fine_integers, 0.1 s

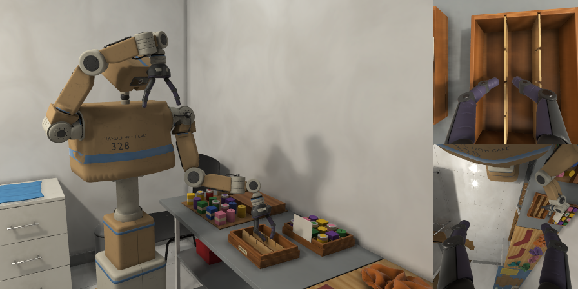R 238 57 649, 14 0 -99, 0 100 0, 126, tips 0 -74 146, 0 74 147. L 440 463 51, 42 1 -91, -13 -99 -7, 24, tips 0 20 146, 0 -20 146. Base. Camera 1473 -618 781, -78 59 -21, 61 80 1
23827,5725,64884,-4,30038,19,12610,0,-7438,14612,0,7362,14674,43960,46287,5097,-30189,2234,-6654,2370,0,2037,14605,0,-1994,14627,0,0,0

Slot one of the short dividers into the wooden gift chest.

23861,5757,64873,-4,30040,19,12610,0,-7436,14613,0,7360,14675,44001,46256,5802,-30189,2235,-6654,2374,0,2025,14611,0,-2085,14566,-6,6,-4
